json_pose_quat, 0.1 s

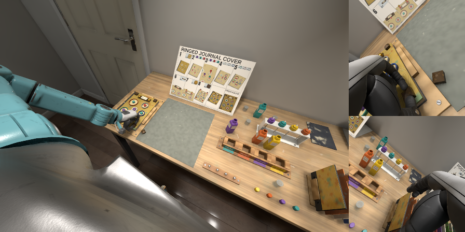R 398 -306 230, 0 0 -100, 100 0 0, 96, tips 15 -12 123, 21 106 124, 4 106 125. L 327 447 18, 0 0 -100, -99 -11 0, 7, tips 18 -30 106, 18 -61 108, 7 -45 63. Base. Head 34 51. Camera 113 41 599, 52 35 -77, 56 -83 0
{"right": {"position": [0.398, -0.306, 0.230], "rotation": [0.000, -0.707, -0.707, 0.000], "gripper": 0.096, "thumb": [0.015, -0.012, 0.123], "index": [0.021, 0.106, 0.124], "middle": [0.004, 0.106, 0.125]}, "left": {"position": [0.327, 0.447, 0.018], "rotation": [0.001, -0.744, 0.668, 0.000], "gripper": 0.007, "thumb": [0.018, -0.030, 0.106], "index": [0.018, -0.061, 0.108], "middle": [0.007, -0.045, 0.063]}, "base": [0.000, 0.000, 0.000], "head": [0.594, 0.889]}

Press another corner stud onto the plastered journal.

{"right": {"position": [0.400, -0.304, 0.229]}, "left": {"position": [0.327, 0.445, 0.006], "rotation": [0.000, -0.744, 0.668, 0.000], "gripper": 0.000, "thumb": [0.020, -0.047, 0.099], "index": [0.022, -0.044, 0.099]}, "base": [0.000, 0.000, -0.001]}
